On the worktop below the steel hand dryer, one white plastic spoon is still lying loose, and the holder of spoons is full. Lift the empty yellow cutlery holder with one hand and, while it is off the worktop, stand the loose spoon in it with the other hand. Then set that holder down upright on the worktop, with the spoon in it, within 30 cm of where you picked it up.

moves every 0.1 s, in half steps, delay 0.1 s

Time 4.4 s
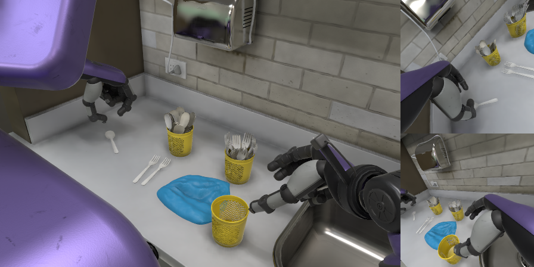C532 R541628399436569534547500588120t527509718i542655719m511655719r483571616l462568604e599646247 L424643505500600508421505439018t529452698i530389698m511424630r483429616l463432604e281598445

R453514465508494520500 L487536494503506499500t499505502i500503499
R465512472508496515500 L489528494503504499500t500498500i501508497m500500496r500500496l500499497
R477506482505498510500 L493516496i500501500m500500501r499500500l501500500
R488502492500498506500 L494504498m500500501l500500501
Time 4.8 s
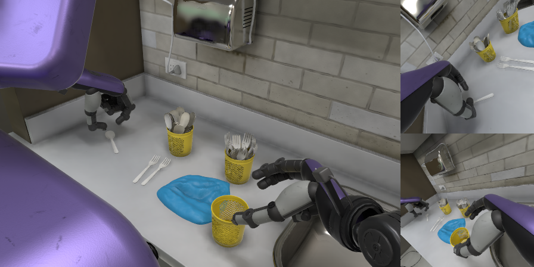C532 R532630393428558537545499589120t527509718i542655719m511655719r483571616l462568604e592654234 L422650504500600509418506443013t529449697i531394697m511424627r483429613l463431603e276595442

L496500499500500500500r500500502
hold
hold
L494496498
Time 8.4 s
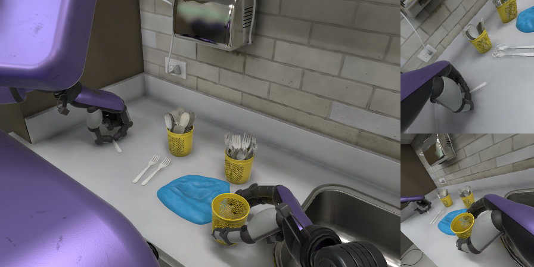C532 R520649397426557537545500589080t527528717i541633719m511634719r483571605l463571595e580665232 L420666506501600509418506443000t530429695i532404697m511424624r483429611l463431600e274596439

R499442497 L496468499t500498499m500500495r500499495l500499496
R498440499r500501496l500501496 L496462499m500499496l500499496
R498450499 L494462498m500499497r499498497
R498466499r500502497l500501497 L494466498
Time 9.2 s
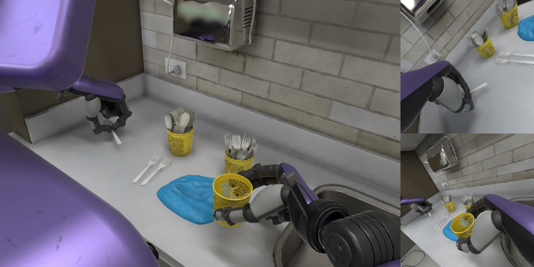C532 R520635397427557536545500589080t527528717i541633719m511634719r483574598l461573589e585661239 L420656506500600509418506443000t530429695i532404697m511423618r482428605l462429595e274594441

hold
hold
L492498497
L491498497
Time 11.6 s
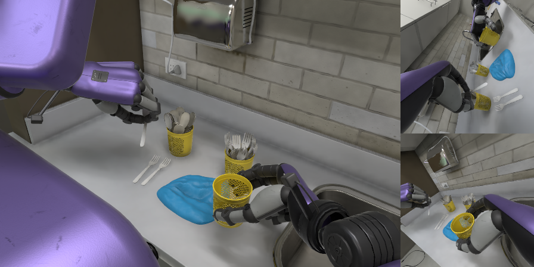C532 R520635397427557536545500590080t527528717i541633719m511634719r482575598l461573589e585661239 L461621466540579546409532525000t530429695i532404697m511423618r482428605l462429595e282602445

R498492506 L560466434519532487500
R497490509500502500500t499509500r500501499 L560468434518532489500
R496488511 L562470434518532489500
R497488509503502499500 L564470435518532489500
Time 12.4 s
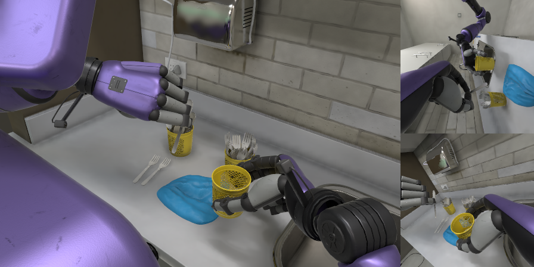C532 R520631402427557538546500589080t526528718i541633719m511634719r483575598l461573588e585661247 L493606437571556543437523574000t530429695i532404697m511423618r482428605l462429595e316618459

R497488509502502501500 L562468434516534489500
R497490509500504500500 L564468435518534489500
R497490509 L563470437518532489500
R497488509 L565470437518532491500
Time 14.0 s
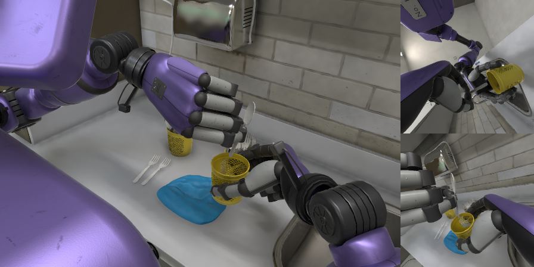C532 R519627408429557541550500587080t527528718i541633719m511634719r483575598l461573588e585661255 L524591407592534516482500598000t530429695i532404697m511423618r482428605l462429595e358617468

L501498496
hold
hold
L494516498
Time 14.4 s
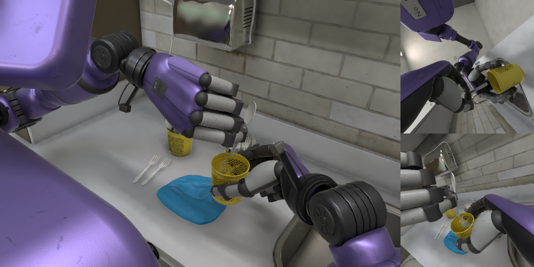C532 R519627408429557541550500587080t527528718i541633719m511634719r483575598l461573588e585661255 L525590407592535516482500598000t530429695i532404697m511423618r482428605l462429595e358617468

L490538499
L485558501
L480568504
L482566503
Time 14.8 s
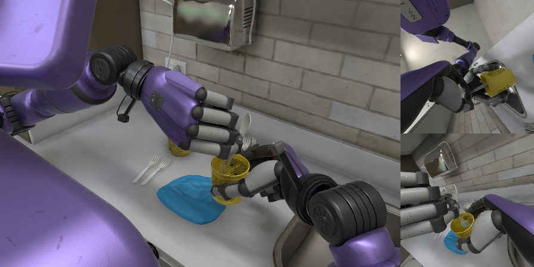C532 R519627408429557541550500587080t527528718i541633719m511634719r483575598l461573588e585661255 L522602408592534516482500598000t530429695i532404697m511423618r482428605l462429595e350623465

L485556501
L489540501
L494522498
L497508497t500499500i500501500
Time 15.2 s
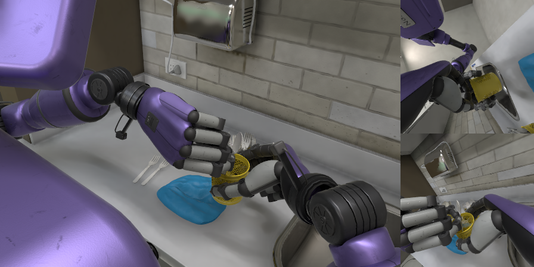C532 R519627408429557541550500587080t527528718i541633719m511634719r483575598l461573588e585661255 L520611409593533516483501598000t530429695i532404697m511423618r482428605l462429595e344628462

L499502497t500501500i500499500l500500501
Lt500503500i500498500l500500501
Lt500504500i500496500l501500500
Lt500508500i499494500m500500502r500501502l501501501
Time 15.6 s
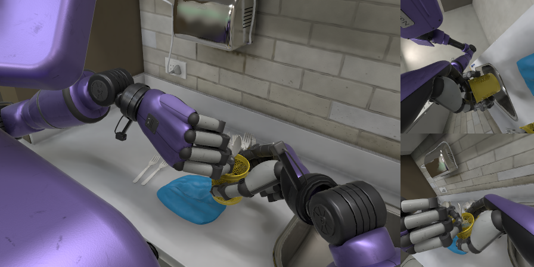C532 R519627408429557541550500587080t527528718i541633719m511634719r483575598l461573588e585661255 L520612409593534516482500598000t530431695i532403697m511423618r482427605l462429596e344628462

Lt500515500i498486500m500500504r500502505l500500503
Lt499519502i497483500m500498506r500503506l500501503
Lm499498506r500502505l501500503
Lm499500504r500500504l501500503
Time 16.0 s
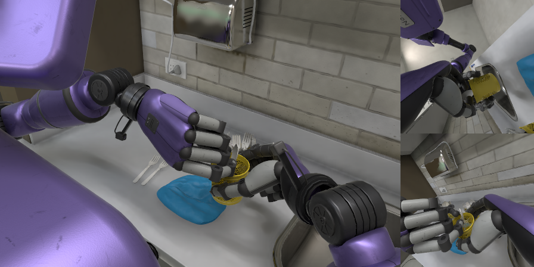C532 R519627408429557541550500587080t527528718i541633719m511634719r483575598l461573588e585661255 L520612409592534516482500598018t529449696i530386697m511422623r482430610l461430599e344628462

Lt500502499m500500503r500500503l501500503
Lm500501502r500499503l501500503
Lm500501503l501501502
hold
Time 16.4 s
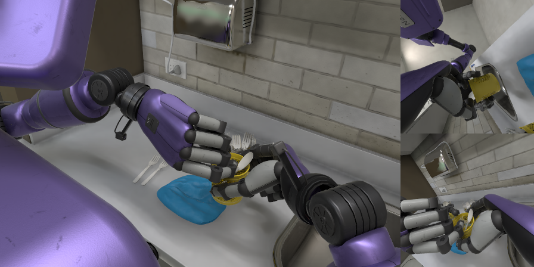C532 R519627408429557541550500587080t527528718i541633719m511634719r483575598l461573588e585661255 L520612409592534516482500598024t528453696i529383697m511422627r483430615l462430603e344628462

Lm500501502l501501501
L497496497m500501502
L491480497
R497500495 L483462494
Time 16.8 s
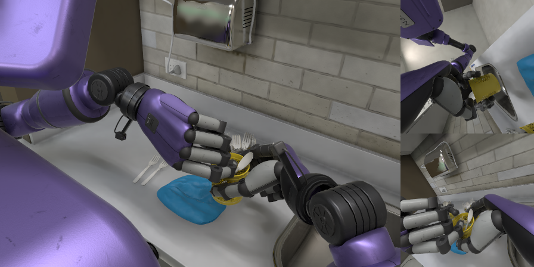C532 R519627408429557541550500587080t527528718i541633719m511634719r483575598l461573588e585661255 L519612409592535516482500598023t529453696i529383697m511424630r483430615l463431604e344628462

R501514479500496500500 L469448492
R503532461500494500500 L455444489
R506552451500494500500 L442450485
R503568453500494500500 L434460484
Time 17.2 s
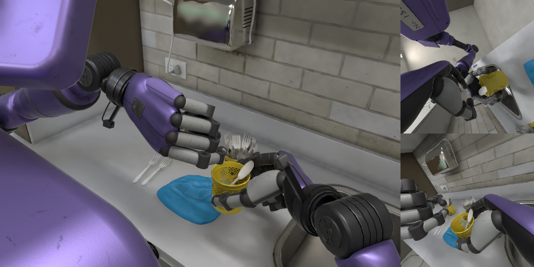C532 R520632402428557538547500588080t527528718i542633719m511634719r483575598l461573588e585661249 L511601407592534516482500598023t529453696i529383697m511424630r483430615l463431604e341622464

R501576471t499510499m500495499 L429466485
R499576489499498502500 L431470485
R499558497 L444476490
R501536498 L463482492
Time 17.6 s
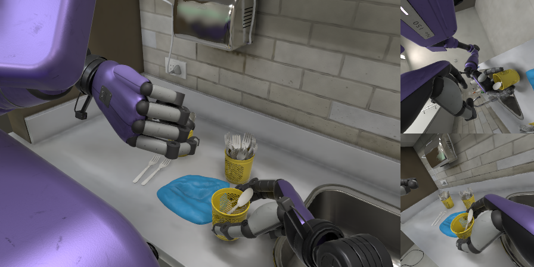C532 R520649397426557536544500590080t526528718i542633719m511634719r483575598l461573588e581664233 L496594404593534517482500598023t529453696i529383697m511424630r483430615l463431604e327616464

R501520498 L483490494
R499512497 L495496496
hold
R499500497
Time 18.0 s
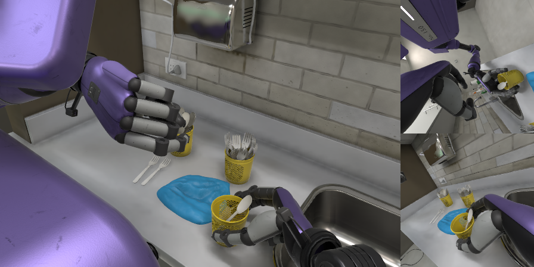C532 R520653397426557536544500590080t527528718i542634719m511634719r483575598l461573588e579665230 L493592404592534517482500598023t529453696i529383697m511424630r483430615l463431604e322613463

hold
hold
Rt500505500i500498500m500497500
Rt499500500i500500501m500499500
Rt500498500i500501500m500501500
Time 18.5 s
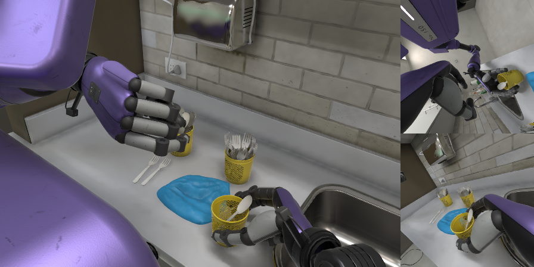C532 R520653397426557536544500590081t527528718i542634720m511635720r483575598l461573588e579665230 L493592404592534516482500598023t529453696i529383697m511424630r483430615l463431604e322613463

Rt500497500i500503500m500503500
Rt500496500i500504500m500504500
Rt500494500i500508500m500507500r500499503l500499503
Rt500496500r501494506l502495505
Rr500499508l501498507
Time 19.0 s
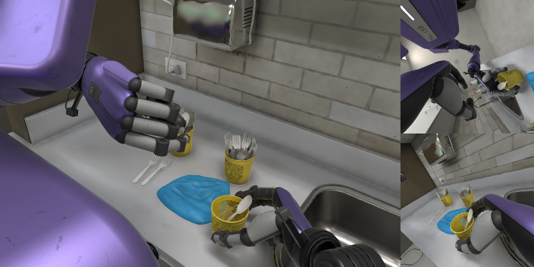C532 R520653397426557536544500590091t527523718i542639720m511640720r483575599l461573589e579665230 L493592404592535516482500598023t529453696i529383697m511424630r483430615l463431604e322613463

Rr500499505l502497506
Rr499499503l501499509
R506492496t500493500i500508500m500508500r499499503
R518478489t500488500i500512500m500512500r500500503l500501505
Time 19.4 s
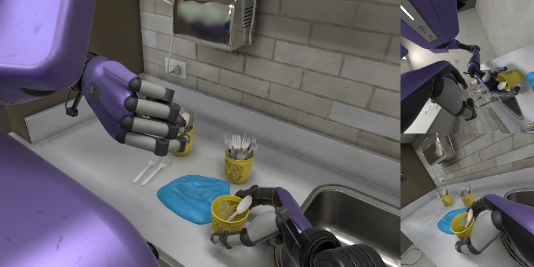C532 R520653397426557536544500590096t526520718i542643720m511643720r483572607l463568598e579665230 L493592404592534516482500598023t529453696i529383697m511424630r483430615l463431604e322613463

R534460480r500500504l501500503
R549446474r500500504
R556442470r500500504
R559444469r500500503
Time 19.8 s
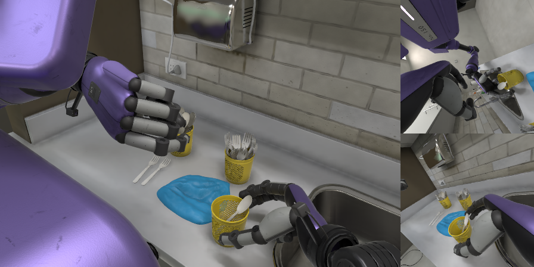C532 R527645393427557537545500589119t526509718i542655720m511655720r483571612l463568604e585660227 L493592404592534516483500598023t529453696i529383697m511424630r483430615l463431604e322613463

R561444468r500499503
R561444468
R554450472
R541462478
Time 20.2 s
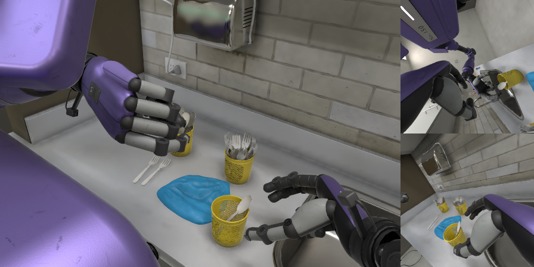C532 R541633387427557537545500589120t526508718i542655720m511655720r483570616l463568604e593649220 L493592404593534516483500598023t529453696i529383697m511424630r483430615l463431604e322613463

R526476485
hold
hold
R498498499
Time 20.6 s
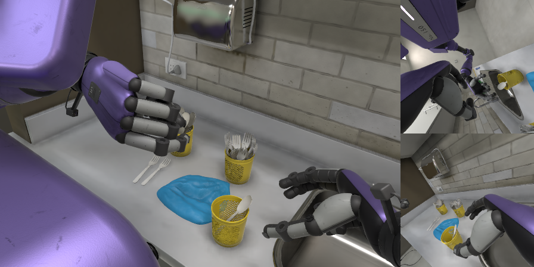C532 R547628384426557536544500590120t526508718i542655720m511655720r483570616l463568604e597644217 L493592404592534516482500598023t529453696i529383697m511424630r483430615l463431604e322613463

hold
hold
hold
hold
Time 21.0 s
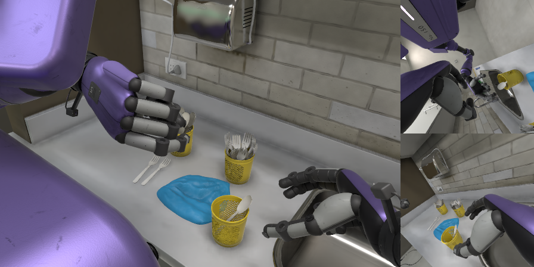C532 R547628384426557536544500590120t526508718i542655720m511655720r483570616l463568604e597644217 L493592404592534516482500598023t529453696i529383697m511424630r483430615l463431604e322613463

hold
hold
hold
hold
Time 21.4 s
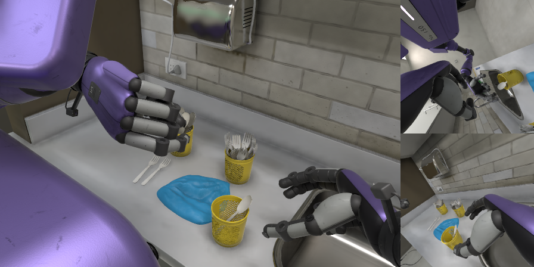C532 R547628384426557536544500590120t526508718i542655720m511655720r483570616l463568604e597644217 L493592404592534516482500598023t529453696i529383697m511424630r483430615l463431604e322613463

done
